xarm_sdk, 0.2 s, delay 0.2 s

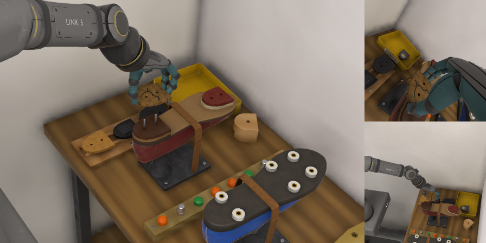R 470 123 187, -1 -1 -100, 100 -1 -1, 56, tips 13 5 104, 18 74 105, 3 74 105. Base. Camera -43 -575 914, 48 56 -68, 80 -60 6
arm.set_servo_cartesian([470.2, 122.9, 187.5, -179.2, 0.4, 89.5])
arm.set_gripper_position(590)
arm.move_thumb(12.6, 5.3, 104.4)
arm.move_index(18.0, 73.7, 105.4)
arm.move_middle(3.2, 74.1, 105.4)
base.move(0.0, 0.0, 0.0)

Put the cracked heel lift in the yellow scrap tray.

arm.set_servo_cartesian([544.1, 198.4, 173.2, -179.6, -0.1, 89.9])
arm.set_gripper_position(433)
arm.move_thumb(14.6, 18.3, 103.4)
arm.move_index(17.7, 66.0, 105.3)
arm.move_middle(3.2, 69.0, 104.7)
base.move(-0.1, -0.1, 0.0)
